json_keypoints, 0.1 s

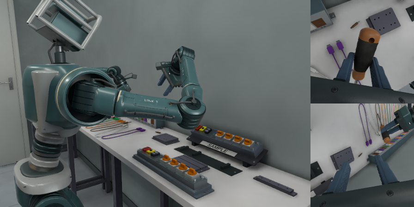R 459 -51 1150, 0 71 -70, -1 70 71, 50. L 461 237 1032, 38 -29 -88, -61 -80 0, 32. Base. Camera -197 -939 1288, 56 81 -18, 82 -57 -1
{"right": {"points": [459.5, -136.1, 1234.1, 459.7, -75.1, 1125.0, 458.8, -26.2, 1174.7]}, "left": {"points": [415.2, 272.1, 1137.6, 445.1, 216.2, 1032.5, 476.5, 257.5, 1032.3]}, "base": [0.0, 0.0, 0.000]}

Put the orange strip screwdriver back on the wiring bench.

{"right": {"points": [459.1, -136.2, 1234.0, 459.5, -75.1, 1125.0, 458.5, -26.3, 1174.7]}, "left": {"points": [414.3, 292.6, 1134.3, 455.8, 258.2, 1026.7, 465.3, 275.8, 1026.6]}, "base": [0.0, -0.1, 0.000]}
